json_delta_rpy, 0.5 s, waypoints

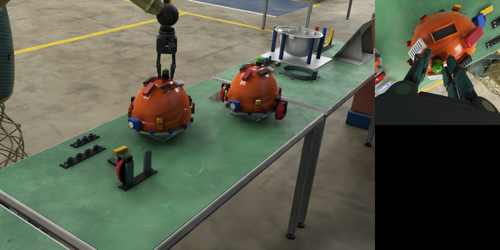R 870 -115 263, 0 0 -100, -100 -7 -1, 37. Base. Camera 949 -1878 875, 1 90 -43, 100 1 5

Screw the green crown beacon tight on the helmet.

{"arm": {"position": {"x": 0.0, "y": 1.4, "z": 1.0}, "rotation": {"roll": -0.1, "pitch": 0.0, "yaw": 40.8}, "grip": 0.32}}
